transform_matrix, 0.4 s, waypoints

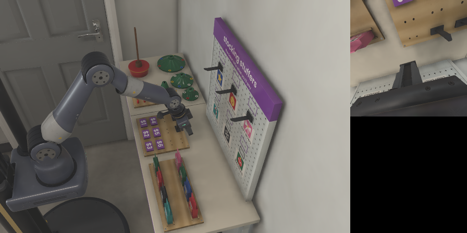R 645 61 114, 36 0 -93, 2 100 0, 15. Base. Camera 335 -869 1177, 18 68 -71, 97 -26 0
matrix: -0.931 0.019 0.364 0.645 0.019 1.000 -0.003 0.061 -0.364 0.004 -0.931 0.114; gripper: 0.015
base: 0.000 0.000 0.000

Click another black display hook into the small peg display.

matrix: -0.682 0.067 0.728 0.687 0.053 0.998 -0.042 -0.031 -0.730 0.009 -0.684 0.171; gripper: 0.000
